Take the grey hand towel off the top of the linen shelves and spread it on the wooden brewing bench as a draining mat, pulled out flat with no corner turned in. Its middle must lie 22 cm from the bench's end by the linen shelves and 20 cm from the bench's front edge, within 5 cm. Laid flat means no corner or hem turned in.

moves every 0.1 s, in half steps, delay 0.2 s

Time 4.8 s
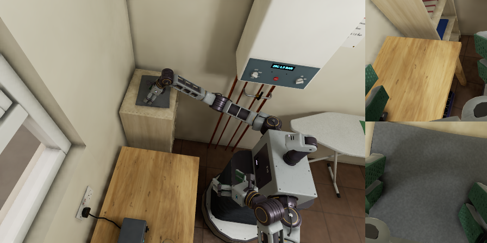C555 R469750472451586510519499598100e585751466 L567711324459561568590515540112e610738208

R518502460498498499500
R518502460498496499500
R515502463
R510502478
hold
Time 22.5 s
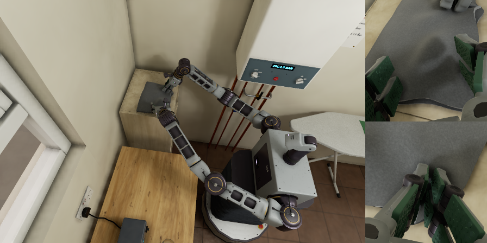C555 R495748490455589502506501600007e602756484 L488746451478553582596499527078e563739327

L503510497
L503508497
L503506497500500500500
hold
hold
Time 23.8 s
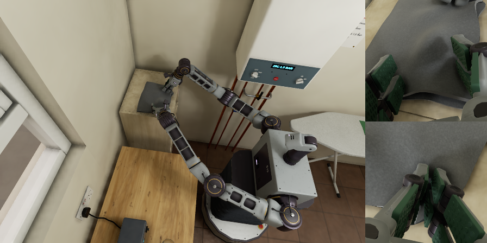C555 R495748489454589502506501600007e602756484 L488748451477552582596501527070e562741326

L501506498498500499493
hold
hold
L503506499499500497490
L503506499499500497490
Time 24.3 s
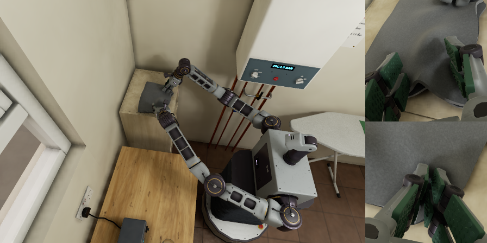C555 R495748489454589502506501600007e602756484 L488748451477552582596501527057e563741326

L503506499500500500495
hold
L503506499498500499490
L502506501499500497490
L502506501499500497490
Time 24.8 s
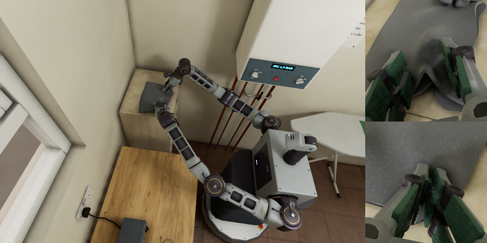C555 R495748489455589502506501600007e602756484 L488747451477552582596501527039e563741327

L502506501498500499490
L501506503500500500490
L501506503501500498490
L503508503499500497490
L503508503498500499490
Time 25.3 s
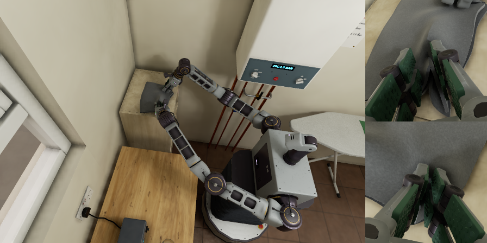C555 R495748489455589502506501600007e602756484 L487747452477552582596500527021e563740328

L503508503498500499492
L502508501498500499493
L503508499499502497495
L503508497501502498495
hold
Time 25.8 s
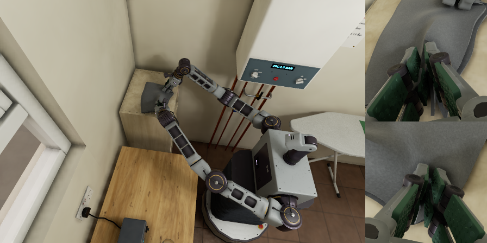C555 R495748489454589502506501600007e602756484 L487747453477552582596501527008e564739330

L503508497498500499500
hold
hold
L503498497500500500500
hold
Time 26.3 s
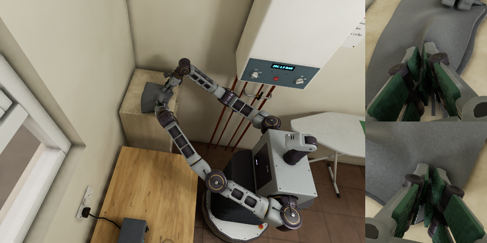C555 R495748489454589502506501600007e602756484 L487747453477552582596501526007e565739330

hold
hold
L503498497500500500500
hold
hold
hold
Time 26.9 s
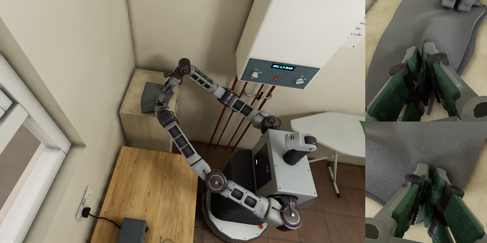C555 R495748489455589502506501600007e602756484 L487747453477551583596501526007e564739330

L503498497
hold
hold
L504498495
L504498495500500500523
hold
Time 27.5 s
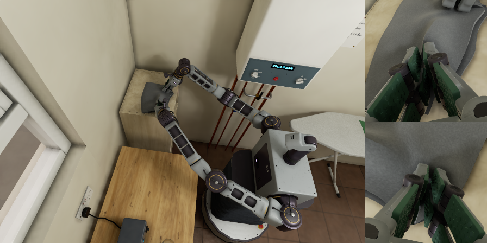C555 R495748489455589502506501600007e602756484 L487747453477552583596501526007e564739330

hold
hold
hold
hold
hold
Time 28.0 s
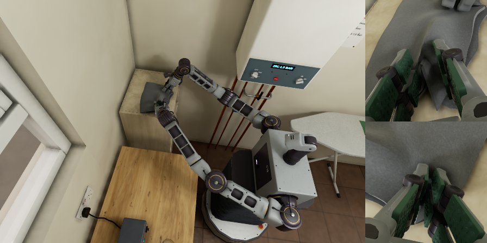C555 R495748489455589502506501600007e602756484 L487747453477552583596501526030e564739330

hold
L502498495499500497490
L502498495499500497490
L504498495498500499490
L505498498500500500490
L503498497500500500491
